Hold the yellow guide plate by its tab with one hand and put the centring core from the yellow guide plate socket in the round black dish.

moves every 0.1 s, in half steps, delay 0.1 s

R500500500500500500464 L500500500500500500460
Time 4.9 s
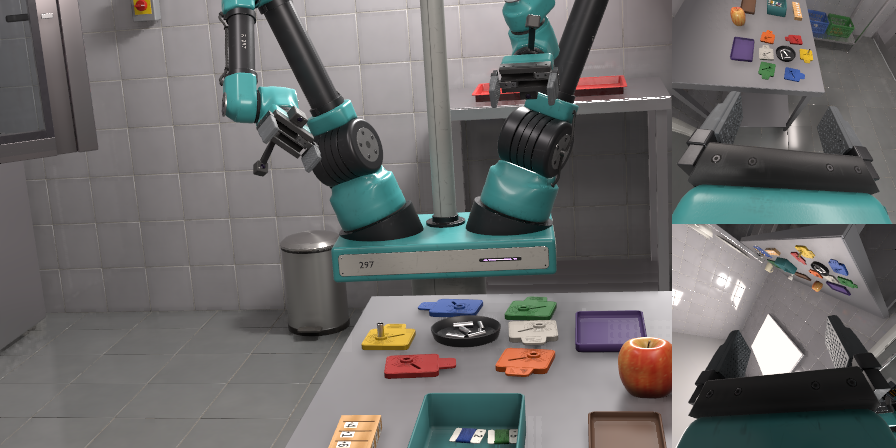C513 R475584771516529406569565532094 L582567760471541413405501532094

R506502489500492502500 L494504487502504498460
R515508472497480504500 L485512467507510497460
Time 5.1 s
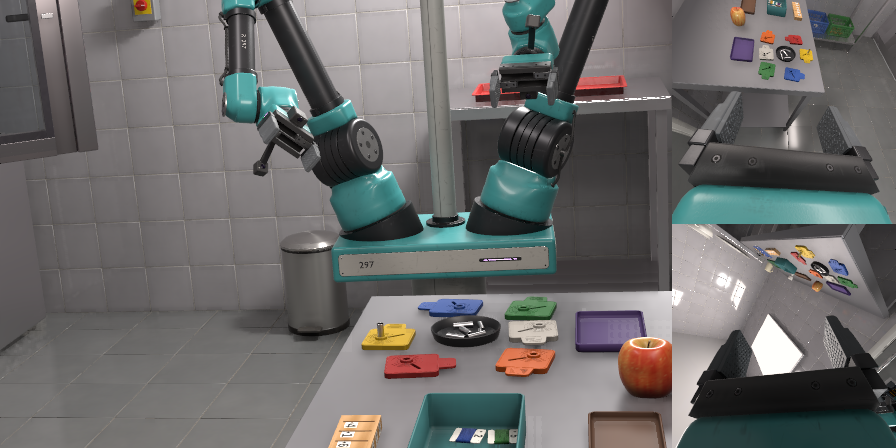C513 R475584771516529406569565532087 L582567760471541414405501533088

R526516450495462505500 L473522441512520498460
R535520433494448509500 L464530419514528498460
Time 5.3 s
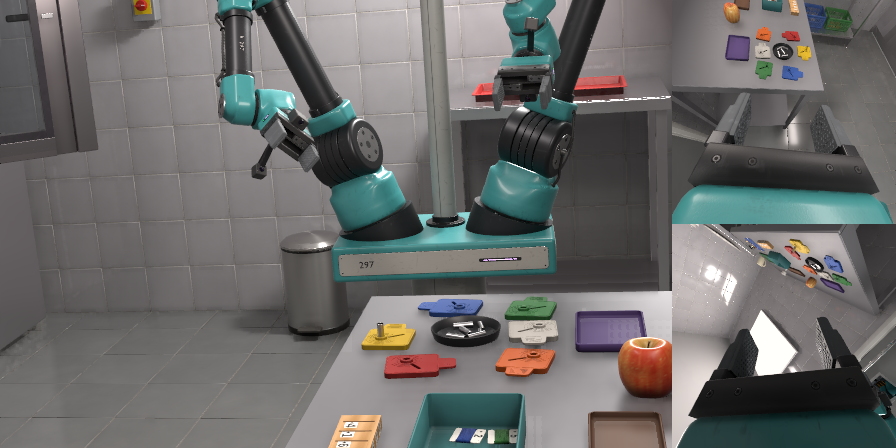C513 R477585767525528407564567538069 L579569755467544417407501537070

R539524423494442513500 L458536406514534498460
R541526423494440515500 L456536406514536498467
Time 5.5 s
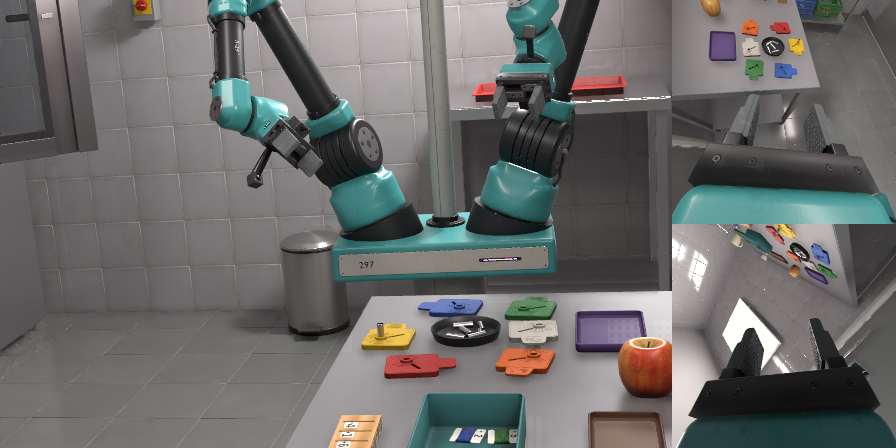C513 R481588759543528414552570549058 L575572745458549424412499548052

R541528421495440517500 L454538406514538500500
R539530421497440522500 L454538406514540502500
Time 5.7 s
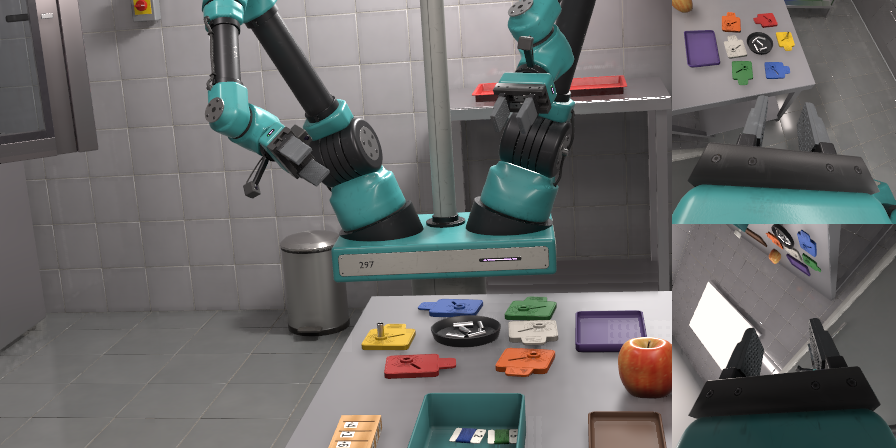C513 R485591750559529425536574557058 L570577735448554433420497559034

R539532423498442526500 L456536406510540504500
R536534425497444530500 L456538408508540503500
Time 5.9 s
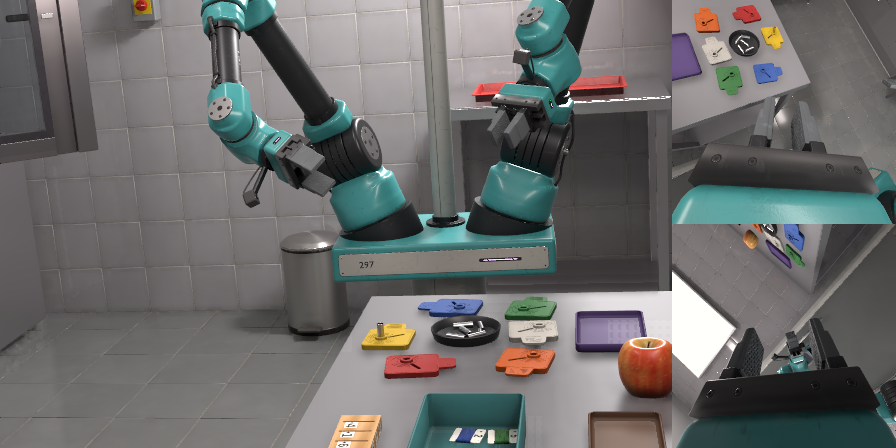C513 R489594742572534439516577562058 L565581725439556445429492570023

R537536421499446534500 L458542406507542505500
R533538420500450538500 L458542408505542505500
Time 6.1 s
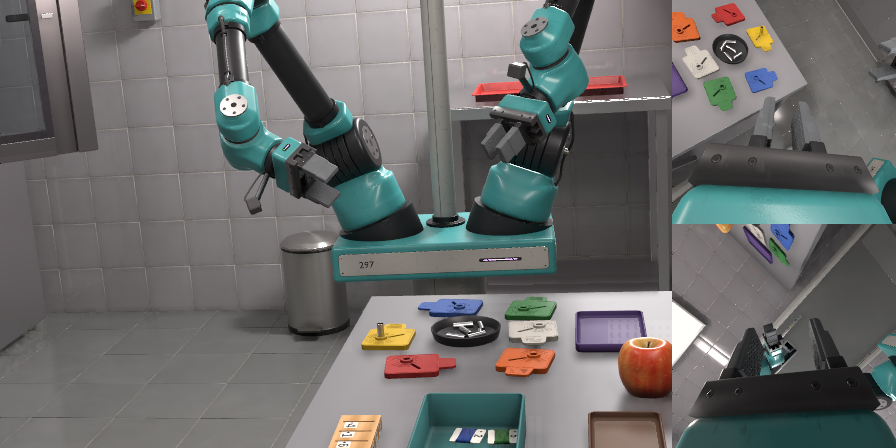C513 R493598733578542455494578562058 L561586715430557456441489580023

R534542416500452540500 L458544408503542505500
R532544416501456545500 L458546410501542504500
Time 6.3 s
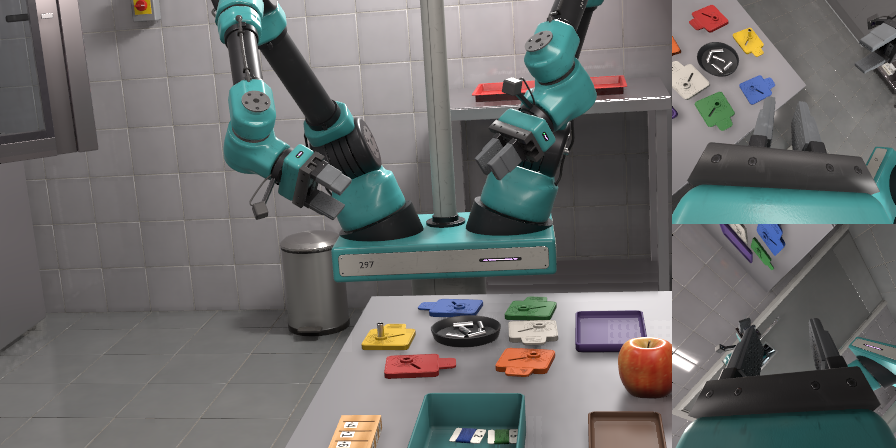C513 R497602724578554469471575559058 L556590705423556469454487588023

R534546412500460549500 L460550411499542504500
R532546412500464551500 L461552413497540504500
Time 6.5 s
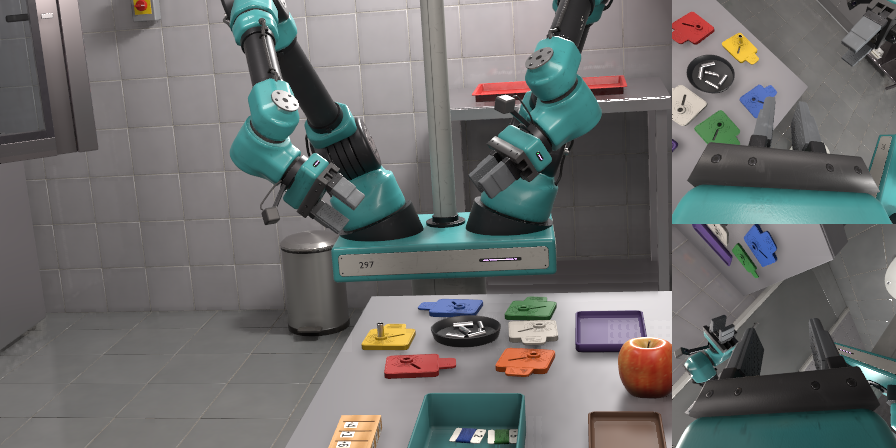C513 R500607715572567482450568553058 L552596695419556482469486594023

R531552408499466555500 L461556413497538504500
R529554405499470557500 L463558415496536501500
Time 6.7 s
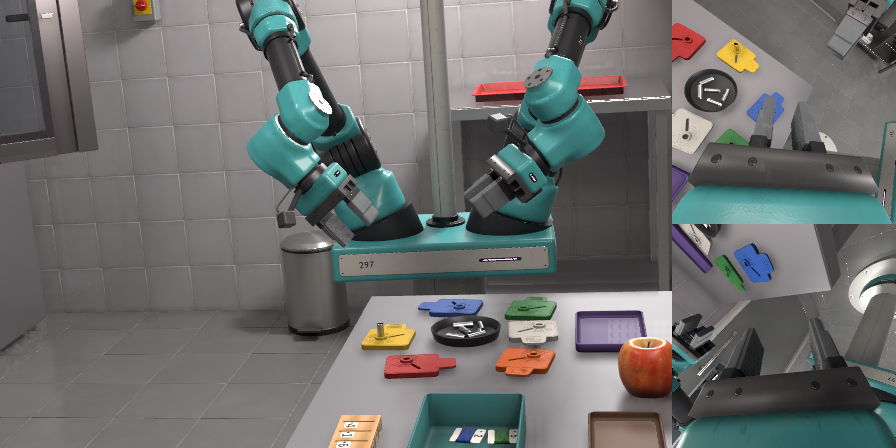C513 R504612705560580491431557545058 L548601686416555494484486598023

R530556403497476558500 L465560417492534501500
R530558403493480558500 L464562421490532500500
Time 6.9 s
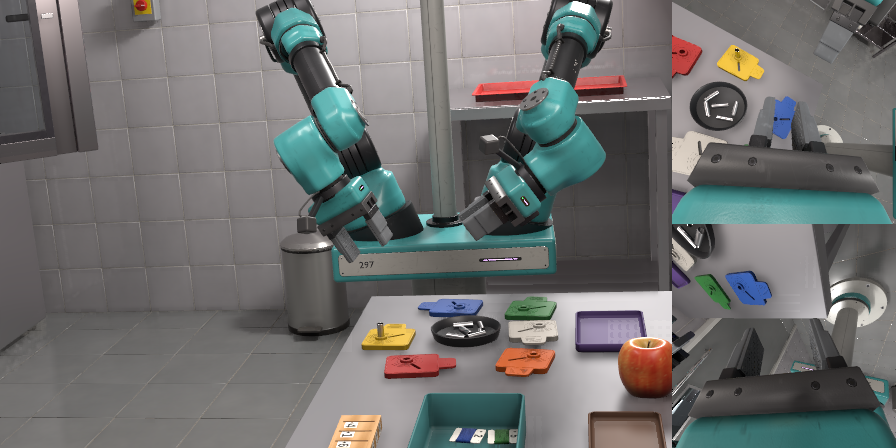C513 R507617694542591497416540536058 L544608677416554505498488599023

R528558411492486551500 L469562428488526500500
R525556419491490545500 L472560437488520500500
